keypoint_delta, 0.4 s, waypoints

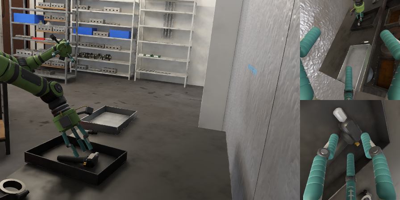R -200 423 874, 54 83 -16, 80 -56 -21, 46. L -446 158 1469, 33 12 -94, -92 26 -29, 102. Camera 482, 2 25 97, 100 -9 0

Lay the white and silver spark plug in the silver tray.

R479440559502500502502500502 L500500500499500500499500500
